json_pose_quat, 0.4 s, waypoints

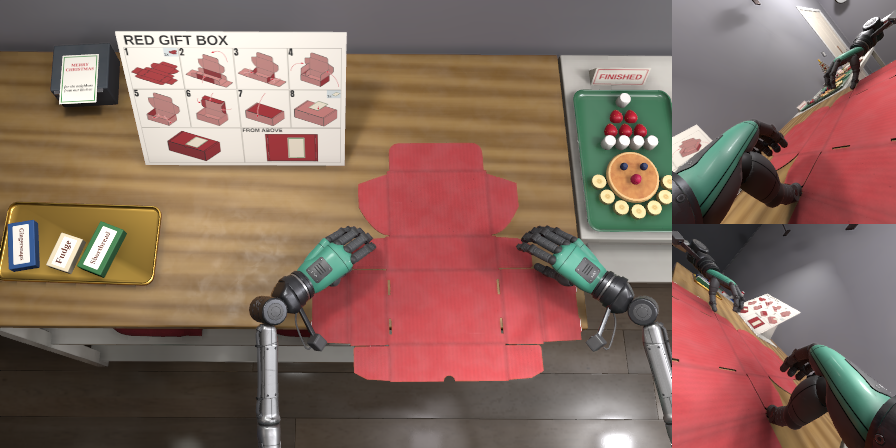R 600 -188 896, 45 46 -76, 49 58 65, 54, tips 16 13 125, 21 82 125, 4 83 125, -12 83 122, -28 85 109. L 612 158 897, 40 -50 -77, -47 61 -64, 56, tips 15 -11 124, 21 -83 125, 4 -83 125, -12 -83 122, -27 -85 109. Base. Camera 268 220 2164, 31 -2 -95, -4 -100 0
{"right": {"position": [0.600, -0.188, 0.896], "rotation": [0.140, 0.331, 0.878, 0.316], "gripper": 0.054, "thumb": [0.016, 0.013, 0.125], "index": [0.021, 0.082, 0.125], "middle": [0.004, 0.083, 0.125], "ring": [-0.012, 0.083, 0.122], "little": [-0.028, 0.085, 0.109]}, "left": {"position": [0.612, 0.158, 0.897], "rotation": [0.116, -0.304, 0.890, -0.319], "gripper": 0.056, "thumb": [0.015, -0.011, 0.124], "index": [0.021, -0.083, 0.125], "middle": [0.004, -0.083, 0.125], "ring": [-0.012, -0.083, 0.122], "little": [-0.027, -0.085, 0.109]}, "base": [0.000, 0.000, 0.000]}

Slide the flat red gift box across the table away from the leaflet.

{"right": {"position": [0.619, -0.195, 0.897], "rotation": [0.106, 0.244, 0.902, 0.341], "gripper": 0.070, "thumb": [0.019, -0.004, 0.123], "middle": [0.004, 0.082, 0.125]}, "left": {"position": [0.610, 0.154, 0.926], "rotation": [0.090, -0.340, 0.911, -0.216], "gripper": 0.062, "thumb": [0.017, -0.006, 0.124], "little": [-0.027, -0.086, 0.109]}}
